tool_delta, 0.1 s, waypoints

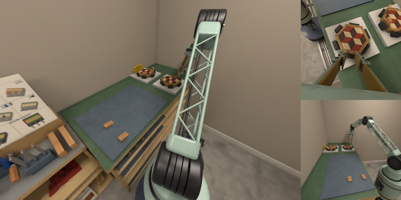R 325 468 996, -38 92 -14, -37 -1 93, 35. Base. Head -52 41. Camera 601, 0 66 75, 100 0 0

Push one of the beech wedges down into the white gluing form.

R524493479497495518492 B500499500 E504502
